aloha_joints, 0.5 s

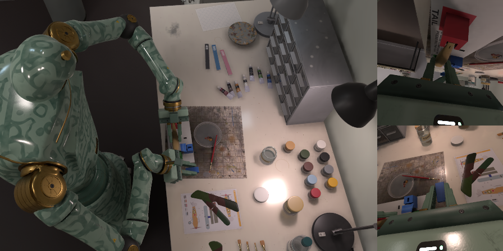R joints 52 31 -81 118 26 -100 -69, 498 -87 76, 78 5 -62, 6 -100 0, 21. L joints 59 43 -79 104 100 -47 150, 440 49 54, 4 -73 -68, 100 6 0, 24. Torso joints 286. Base. Camera 422 -522 1354, 5 43 -90, 100 -6 3
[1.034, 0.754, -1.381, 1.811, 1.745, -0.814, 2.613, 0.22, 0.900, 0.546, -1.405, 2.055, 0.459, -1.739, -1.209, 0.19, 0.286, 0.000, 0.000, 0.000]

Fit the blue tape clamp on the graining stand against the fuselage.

[1.030, 0.750, -1.381, 1.802, 1.745, -0.812, 2.605, 0.21, 0.900, 0.546, -1.405, 2.055, 0.459, -1.739, -1.209, 0.00, 0.286, 0.000, 0.000, 0.000]
